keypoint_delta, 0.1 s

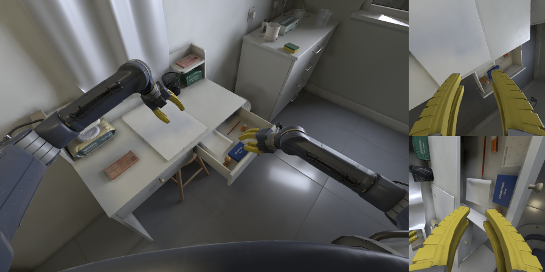R 186 671 487, -53 69 49, 51 72 -47, 32. L -131 545 544, 36 91 23, 77 -42 48, 61. Camera 844, 0 79 61, 100 0 0

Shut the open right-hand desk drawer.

R514498489499496499493492505 L500500500496502498503499502
